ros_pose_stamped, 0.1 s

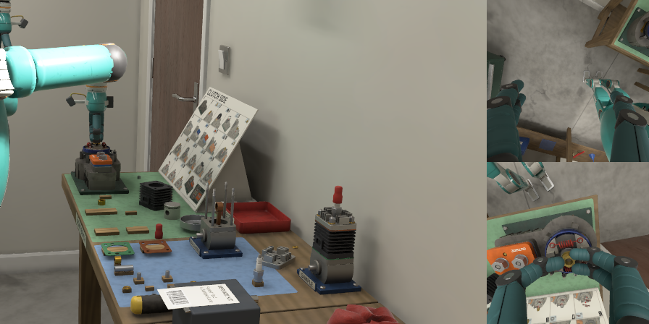R 463 105 110, 1 0 -100, 47 88 0, 8, tips 0 -13 129, 12 11 131, -12 12 131. L 308 407 303, 0 0 -100, 0 -100 0, 126, tips 0 75 145, 12 -74 147, -12 -74 147. Base. Camera -516 -1712 544, 63 75 -22, 77 -63 6
right_pose: {position: {x: 0.4626, y: 0.1047, z: 0.1098}, orientation: {x: 0.240, y: 0.971, z: -0.001, w: 0.005}}
right_gripper: {position: 0.0077}
right_thumb: {thumb_x: 0.0000, thumb_y: -0.0132, thumb_z: 0.1291}
right_index: {index_x: 0.0115, index_y: 0.0107, index_z: 0.1306}
right_middle: {middle_x: -0.0115, middle_y: 0.0123, middle_z: 0.1306}
left_pose: {position: {x: 0.3082, y: 0.4069, z: 0.3032}, orientation: {x: -1.000, y: 0.000, z: 0.000, w: 0.000}}
left_gripper: {position: 0.1261}
left_thumb: {thumb_x: 0.0000, thumb_y: 0.0751, thumb_z: 0.1454}
left_index: {index_x: 0.0115, index_y: -0.0741, index_z: 0.1465}
left_middle: {middle_x: -0.0115, middle_y: -0.0741, middle_z: 0.1465}
base: {forward: 0.0000, left: 0.0000, turn_left: 0.000}

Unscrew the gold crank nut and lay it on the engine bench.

right_pose: {position: {x: 0.4638, y: 0.1052, z: 0.1097}, orientation: {x: 0.003, y: 1.000, z: 0.000, w: 0.006}}
right_gripper: {position: 0.0000}
right_thumb: {thumb_x: 0.0000, thumb_y: -0.0022, thumb_z: 0.1219}
right_index: {index_x: 0.0115, index_y: 0.0009, index_z: 0.1246}
right_middle: {middle_x: -0.0115, middle_y: 0.0015, middle_z: 0.1245}
left_pose: {position: {x: 0.3084, y: 0.4069, z: 0.3031}, orientation: {x: -1.000, y: 0.000, z: 0.000, w: 0.000}}
base: {forward: -0.0002, left: 0.0000, turn_left: 0.000}
